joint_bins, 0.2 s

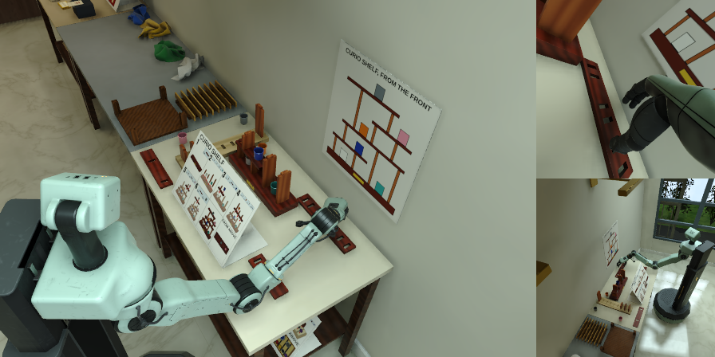R joints -35 43 78 21 -74 -41, 665 507 835, 30 14 -94, 24 95 22, 80, tips 20 6 149, 31 106 150, 8 106 150, -13 48 80. Torso joints 444. Base. Camera 363 -513 2111, 3 70 -72, 100 -1 4

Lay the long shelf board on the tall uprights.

121 131 127 108 124 164 177 128 128 128 128 128 128 128 128 128 128 128 128 128 128 128 128
